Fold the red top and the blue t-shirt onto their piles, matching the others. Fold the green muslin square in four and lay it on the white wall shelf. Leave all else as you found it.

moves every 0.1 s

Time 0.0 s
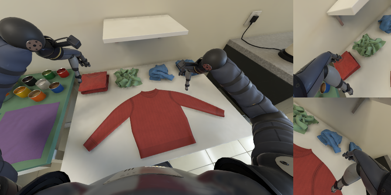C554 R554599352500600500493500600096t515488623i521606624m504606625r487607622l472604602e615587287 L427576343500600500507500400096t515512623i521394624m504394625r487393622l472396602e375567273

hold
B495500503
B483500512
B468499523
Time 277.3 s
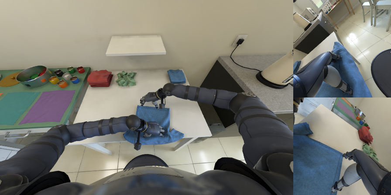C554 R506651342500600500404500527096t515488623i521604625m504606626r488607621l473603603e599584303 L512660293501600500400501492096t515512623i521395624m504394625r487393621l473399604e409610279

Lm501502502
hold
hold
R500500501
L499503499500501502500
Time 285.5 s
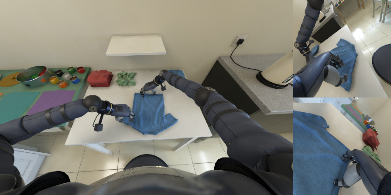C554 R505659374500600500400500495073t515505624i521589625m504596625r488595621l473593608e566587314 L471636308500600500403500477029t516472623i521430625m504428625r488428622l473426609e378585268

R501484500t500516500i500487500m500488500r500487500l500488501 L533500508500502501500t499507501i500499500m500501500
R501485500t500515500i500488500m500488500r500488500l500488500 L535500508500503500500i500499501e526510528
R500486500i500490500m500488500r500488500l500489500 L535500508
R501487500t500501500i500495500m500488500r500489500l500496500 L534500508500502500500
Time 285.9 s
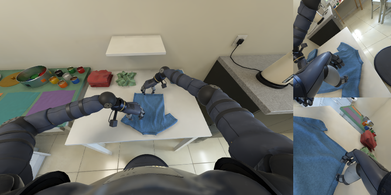C554 R505653374500600500400500495040t515522624i521574625m504580626r488578621l473575609e570585314 L487636312500600500402499481032t515476624i521429626m504430625r488429622l473426609e389590280

R501489500t500501500i500496500m500495500r500495500l500497500 L534500507500503500500
R501491499t500501500m500495500r500496500 L533499506500503500500m500499500
R502494499t500506499i500496499m500499499 L533500505501502500500
R504495500t501519495i500489497m500494498 L533500505501502499500
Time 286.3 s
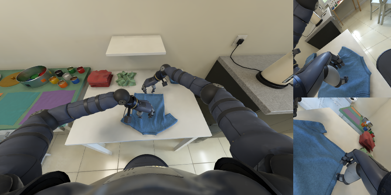C554 R506649374500600500400500495032t515524624i521570625m504572625r488571621l473573609e572583315 L501636315499600499401499484034t515477624i521429626m504429625r488429622l473426609e402594289

R507496500500501500500t500504500i500498500m500498500e508495500 L533501505500502499500
R511497500t501509498i500496500m500496500e512495499 L533502505500502500500
R515498500500501500500t499489503i500506502m500501501 L533503505500502500500
R517497500 L533504505501502500500
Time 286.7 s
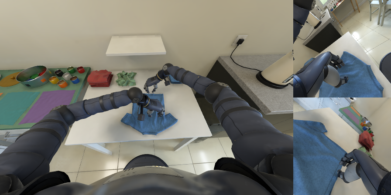C554 R510647374500600500400500496018t516533623i521565625m504569625r488570621l473573609e576581314 L514637317499600499401499487034t515478624i521429626m504429625r488429622l473426609e416596296

R518497500500501500500 L532504505501502500500
R519498500 L531505504500502499500
R519499500500501500500 L529505503500502499500
R518499499 L526506503500502500500
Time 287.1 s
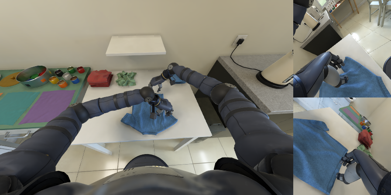C554 R518646374500600500400500497031t515524625i521569626m504570625r488570621l473573609e582581313 L529639319500600499400500491034t515478624i521429626m504429625r488429622l473426609e428597299

R516499499500501500500 L523506503501502500500
R514500500 L521506502501502500500
R512502500500501500500 L518507502500502500500
R511503500 L517509502500502499500
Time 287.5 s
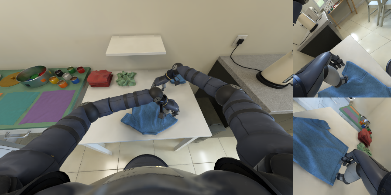C554 R525646374500600500400500499031t515524625i521569626m504570625r488570621l473573609e587581311 L538642320499600500400499494034t515478624i521429626m504429625r488429622l473426609e438597301

R510505500500502500500 L516510502500502499500
R510506500 L515511501500502500500
R510508499500501500500 L513513501501502500500
R509509499499501500500 L512514501501502500500e513500500
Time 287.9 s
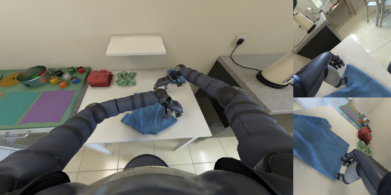C554 R529649374500600500400500501031t515524625i521569626m504570625r488570621l473573609e589583309 L545647321499600500400499497034t515478624i521429626m504429625r488429622l473426609e445599300

R508510499499502500500 L510514501500502500500e511495503
R506509500 L508513502e508493504
R505507500 L505510501500501499500e506496502
R503505500 L503507500
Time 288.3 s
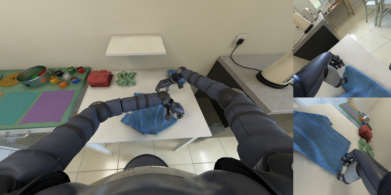C554 R532652374500600499400500502031t515524625i521569626m504570625r488570621l473573609e589584308 L548652322499600499400499499034t515478624i521429626m504429625r488429622l473426609e449597301

hold
hold
hold
hold
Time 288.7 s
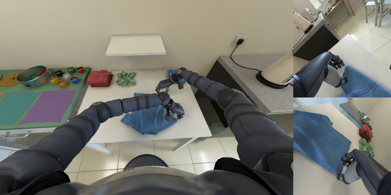C554 R532654374500600499400500502031t515524625i521569626m504570625r488570621l473573609e589585308 L549654322500600500400500499034t515478624i521429626m504429625r488429622l473426609e449597301

R500505500 L500505499
R500510499 L499510498
R500512499 L499512497
R500511500 L500511498
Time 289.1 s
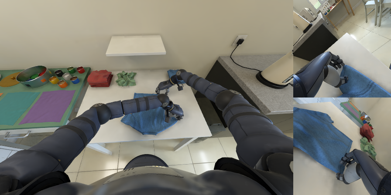C554 R533657373500600499400500502031t515524625i521569626m504570625r488570621l473573609e588586308 L548657321500600499400500499034t515478624i521429626m504429625r488429622l473426609e449599300

R500511500 L500511498
R499511499 L500511498
R500507499 L500507499
L499503499
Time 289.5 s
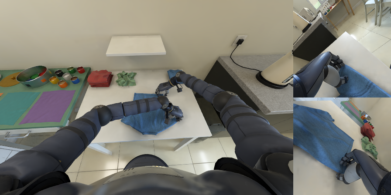C554 R533661374500600500400500502030t515524625i521569625m504569625r488570621l473573609e586588308 L549661321500600500400500499034t515478624i521430626m504429625r488429622l473426609e450601299

Ri501502500
hold
Rt500506499i500496500m500497500r500496500l500496500 Lt501497501i501505500m500503501r500504500l500504500
R499502500i500496500m500496500r500495500l500495500e500497501 L498503500t501496501i500506500m500504501r500505500l500505500
R498502500r500495500l500495500 L497503500t501495500m500505500r500505500l500505500
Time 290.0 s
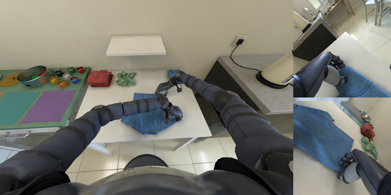C554 R532660374500600500400500502023t515528624i521566625m504567625r488566622l473569609e586588309 L548660321500600500400500499028t514476625i521434626m504432626r488432622l473430609e450601299

R498502500500500499500t500504500i500495500m500496500r500495500l500495500 L496503500500500501500t501494500i500506500m500506500r500505500l500505500
R498502500m500496500r500495500l500495500 L496503500t501493500i500506500m500506500r500505500l500505500
R499502500i500496500r500495500l500495500 Li500506500m500505500r500505500l500505500
R498502500t500503500i500495500m500496500r500495500l500495500 L496503501t500494500i500507500m500506500r500505500l500505500
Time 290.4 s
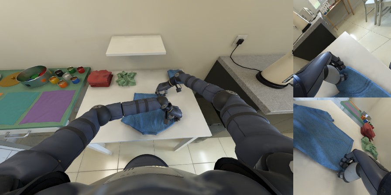C554 R531660374500600500400500503016t515531624i521562625m504562625r488560622l472563609e585587309 L547660320500600500400500499016t515470625i521440626m504438626r488438622l473436609e449601299

R497502500t500504500m500496500r500495500l500495500 L495503501t500494500i500507500m500506500r500505500l500505500
R497502500i500496500r500495500l500495500 L495503501t500493500i500507500m500506500r500505500l500505500
R497502500t500504500i500495500m500496500r500495500l500495500 L496503501t500493499i500507499m500506499r500505500l500505500
R498502500t500504500r500495500l500495500 L496504500t500493499i500507498m500506499r500505500l500505500
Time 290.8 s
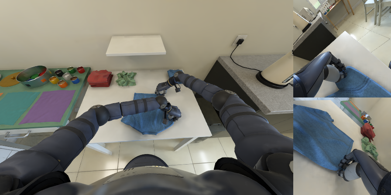C554 R530660374500600500400500503006t515535624i521555625m504557625r488554622l472557609e585587309 L546660321500600500400500499003t515464625i521447626m504445625r488444622l472442609e447601299

R499502500t500504500i500496500m500497501r500495500l500494500 L496503500t500493499i500507498m500506499r500505500l500505500
Rt500505500i500495500m500496501r500495500l500494500 L496503500t500497500i500504499m500505500r500505500l500505500
Rt500506500i500495500r500495500l500495500 Lt500499500i500501500m500506500r500505500l500505500
Rt500507500i500494500m500495500 Lt501495499i499503499m500502499r500505500l500505500
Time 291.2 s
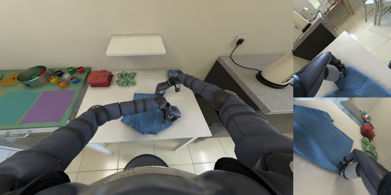C554 R529660374500600500400500503002t514536626i521552626m504554626r488548622l472550610e584587309 L545660320500600500400500499000t515463625i522448626m504449627r487450622l472448609e447601299

Ri500494498m500494499 Lt502481493i499511496m501505497
Rt501504498m500494499 Lt504467486i498518492m501508495
Rt501506498i500498499m500496499 Lt506459478i497523489m501512494
Rt502523493i499492497m500496498 L499503501
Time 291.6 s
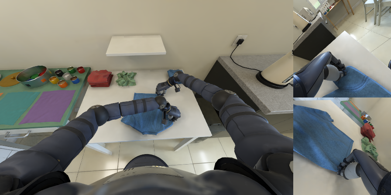C554 R529660374500600500400500503000t514534626i521548625m504550626r488547622l472549609e584587309 L545660320500600500400500499000t515460625i522448626m503449626r487453622l472451609e447601299

Rt504538485i498485494m501493496
Rt506547477i497480490m501490494 L499503501i496524489
Lm503511494
Ri497478489 Lt506461479i496524488
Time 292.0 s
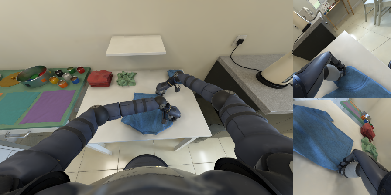C554 R529660374500600500400500503000t514538626i522550626m505551625r488547622l472549609e584587309 L545660321500600500400500499000t515460625i522449626m504449626r487453622l472451609e446601299

hold
Lm499512493
R500501499 L498499500
R500499499500500499500 L498495500500500499500m500513493
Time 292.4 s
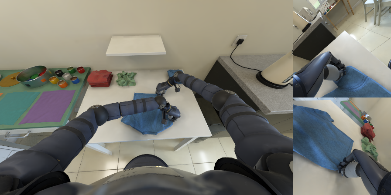C554 R529660374500600500400500503000t514538626i522550626m505551625r488547622l472549609e585587309 L545660320500600500400500499000t515459625i522447626m502450625r487453622l472451609e446601299

R500496500500500497500 L497488501500500497500i496525488
R499494500500500496500 L495482501500500496500
R497492500500500496500 L492480500500500496500
R497492500500501496500 L489481499500500496500
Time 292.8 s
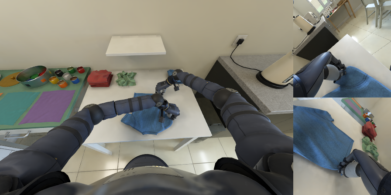C554 R529658373506600500400506503000t514539626i522550626m505551625r488547622l472549609e585585310 L542653320505600500400505499000t515458625i522447626m502450625r487453622l472451609e441600299

R497492500500500496500 L488482500500500496500
R497493500500500495500 L486483500499500495500
R495494500499500494500 L483484500499500493500
R493495499499500493500 L479485500500500492500e470498495
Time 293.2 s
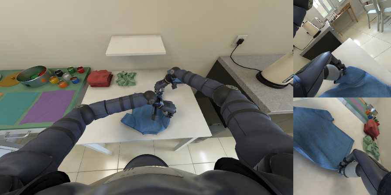C554 R527655373514599499401514503000t514539626i522550626m505551625r488547622l472549609e584582311 L536645320514599500401514499000t515458625i522447626m502450625r487453622l472451609e431599298

R493495500500500493500 L475487500500500492500
R494497500500500492500 L474489500500500492500
R493498500500500493500 L475494499500500492500
R493499500500500493500 L476498499500500492500
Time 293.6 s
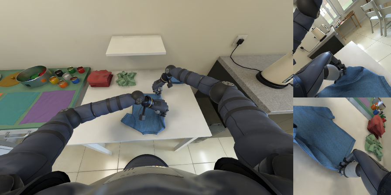C554 R525654373524597499403524503000t514539626i522550626m505551625r488547622l472549609e580580314 L526641320526597501403526499000t515458624i522447626m502450625r487453622l472451609e418599294

R494500500500500493500 L476503500499500493500
R494501500500500493500 L476507500499501493500
R493502500500500494500 L477510500500501493500
R493502500500500494500 L478511500500500493500
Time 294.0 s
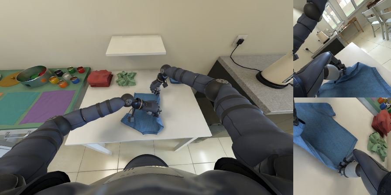C554 R523654373534594499406534503000t514539626i522550626m505551625r488547622l472549609e575578316 L516644320536593500407536500000t515458624i522447626m502450625r487453622l472451609e408602286

R493501500500500494500 L480512500500500493500
R494501500500500494500 L482513500500500493500
R494503500500500494500 L484515500500500493500
R494504500500500495500 L486516500500500494500
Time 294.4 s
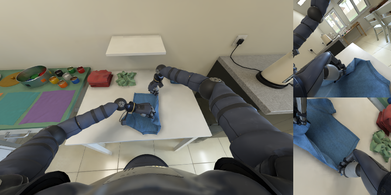C554 R521655373541591498409541503000t514539626i522550626m505551625r488547622l472549609e569578317 L509649320545589500411545500000t515458624i522447626m502450625r487453622l472451609e403607277

R494505500500500496500 L488517500500500494500
R495505500500500496500 L490517500500500494500
R496504499500500497500 L493514499500500496500
R497503499500500498500 L496509499500500497500
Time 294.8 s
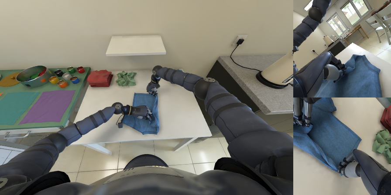C554 R518657373546589498411546503000t514539626i522550626m505551625r488547622l472549609e564578318 L505656320552585500415552500000t515458624i522447626m502450625r487453622l472451609e403612271

L499504500
L500502500
hold
hold
Rt506541478m500490494 Lm503511494
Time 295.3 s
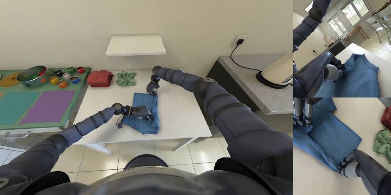C554 R518657373547588498412547503000t514539626i522550626m505551625r488547622l472549609e563578318 L505657320553585500415553500000t515458624i522447626m502450625r487453622l472451609e404613270

Rt505530485i498487493m500496496r499504500l500504500 Lt504474487i497516493m503505496r500495500l499496501
Rt502507496i499503499m500507499r499513500l499512501 Lt502496497i498500498m502493499r499486501l499490501
Rt502490499i499513500m501512500r500516500l499519501 L500499500t501512500i499489499m502487500r499486500l500484500
Rt501486500i499516501m500514501r500511500l500512500 Lt501516501i501486500m501487500r500486500l500487500
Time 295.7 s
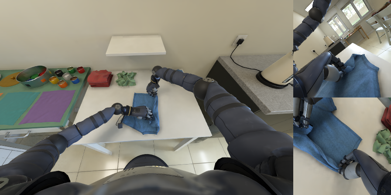C554 R518657373547588498412547503001t514541624i521555625m504557624r487558622l471560610e563578318 L505657320553585500415553500000t514459623i521444626m503443625r487442622l471442610e404613270

Rt502484500i499514499r501509500 Lt501517501i500487499m501488500l501494499
Rt500492500i500506499m500504500l501503499 Lt500508500i500495499m501495500r501495500l501495499
Rt500498500i500500499 Lt500501500i500500499
Rt500501500r500501500 Li500502500m500501500
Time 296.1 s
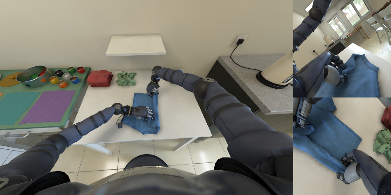C554 R518657373547588498412547503025t515527624i521567625m504566625r488566622l472568609e563578318 L505657320553585500415553500025t515473624i521433625m504433625r488434622l473432609e404613270

hold
Rt500501500i500499500 L499500500
hold
R501500500 L499499500
hold
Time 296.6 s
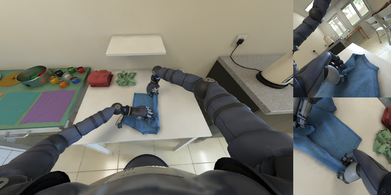C554 R518657373547588498412547503023t515528624i521566625m504566625r488566622l472568609e563578318 L504657320553585500415553500024t515472625i521434625m504434625r488434622l473432609e403613269

L499499500
R500501500
hold
hold
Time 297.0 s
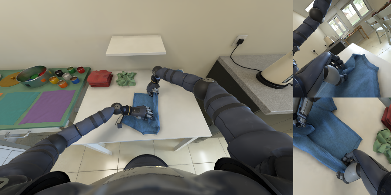C554 R519657373547588498412547503023t515528624i521566625m504566625r488566622l472568609e563578318 L504656320553585500415553500024t515472625i521434625m504434625r488434622l473432609e403613269

hold
R500499500t500498500i500502500m500501500r500502500l500502500 Lt500501500i500499500m500499500r500499500l500499500
R500497500t500495500i500505500m500505500r500505500l500505500e501495502 L500497500t500504500i500496500m500496500r500496500l500496500
R501494500 L500494500500500501500
R501491500500500501500 L499491500500499502500e493491505
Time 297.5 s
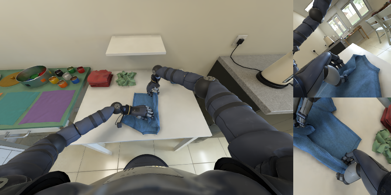C554 R519656373547588498412547503031t515524624i521570625m504570625r488570622l472572609e563577318 L504655320552585500415552500029t515475625i521431625m504431625r488431622l473429609e403612270

R502488499500500502500 L498488499500499502500
R502486499500500502500 L498486499500499502500
R501486499500500502500 L497486500500499502500
R501487499500501503500 L496487501500499502500
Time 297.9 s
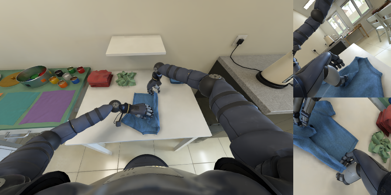C554 R519650373544590499410544503033t515523624i521571625m504571625r488571622l472573609e567574318 L503649320549587501413549498031t515476625i521430625m504430625r488430622l473428609e399608272

R501488498 L495488501500499502500
R501489498500500502500 L495490500500499503500
R500490497500500503500 L494490501499499503500
R501491494500500504500 L490491504499499504500
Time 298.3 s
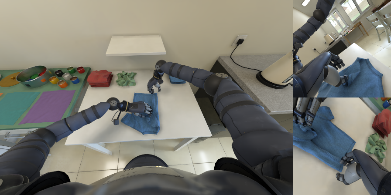C554 R519646372540592499408540503033t515523624i521571625m504571625r488571622l472573609e572572318 L500645321546589501411546496031t515476625i521430625m504430625r488430622l473428609e396604273

R502492490500500505500 L485492507500500505500
R502492485500500505500 L480493511500500506500
R502492480500500505500 L476493514500499506500
R502492476500500506500 L472493517500499506500e490483506
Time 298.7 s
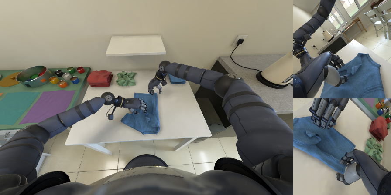C554 R520642365533594499406533503033t515523624i521571625m504571625r488571622l472573609e582572316 L491642326538593502408538495031t515476625i521430625m504430625r488430622l473428609e392599275

R502493473499500506500e528497490 L470493520499499506500
R503494471499500505500e526497490 L470494522499499506500
R503494471500500505500e526499488 L471495523500500506500
R502495471500500506500e525500487 L474496523500500507500
